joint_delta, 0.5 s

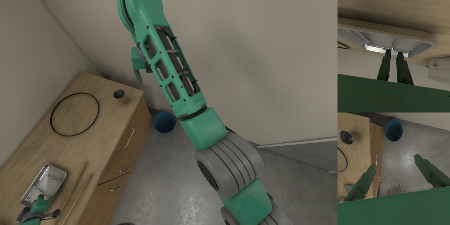R joints -26 43 59 11 119 149 144, 560 32 1161, 0 0 -100, 0 -100 0, 104. L joints 89 -48 54 79 49 -56 146, 109 689 840, 43 61 -67, -82 57 0, 16. Torso joints 355. Base. Camera 256 -4 1552, 36 -3 -93, -8 -100 0

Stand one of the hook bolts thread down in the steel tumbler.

L498526472467508537462500
